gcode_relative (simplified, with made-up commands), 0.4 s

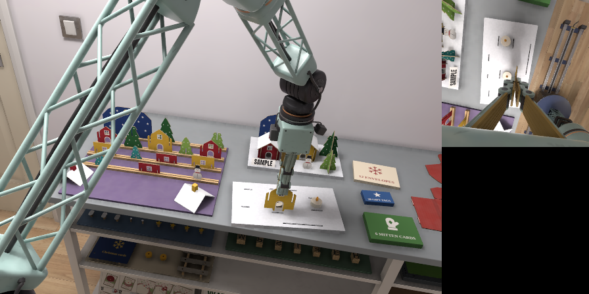R 638 -461 119, -1 0 -100, -99 -13 1, 1. Camera -255 -398 857, 81 12 -57, 18 -98 5

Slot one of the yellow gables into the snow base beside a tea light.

G91 G1 X0.6 Y0.2 Z-1.6 A0.0 B0.0 C0.0 S0.0
